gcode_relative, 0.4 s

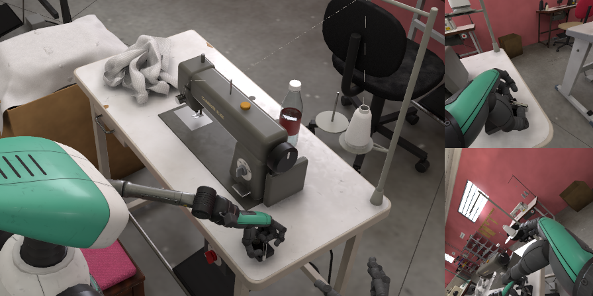R 542 -265 312, 20 98 1, 98 -20 8, 96, tips 15 -12 123, 21 106 124, 4 106 125, -13 107 122, -28 104 102. L 600 14 37, 10 -52 -85, -98 9 -17, 21, tips 15 -22 107, 17 -71 108, 6 -43 74, -10 -40 66, -21 -39 59. Camera -93 -698 1315, 43 58 -69, 82 -57 4

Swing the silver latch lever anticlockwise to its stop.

T1 G91 G1 X-0.1 Y-0.5 Z0.0
T2 G91 G1 X0.1 Y3.2 Z5.3 A0.0 B0.0 C0.0 S22.8
T2 M100 (thumb) 0.9 2.4 0.5
T2 M100 (index) 0.0 -2.9 0.0
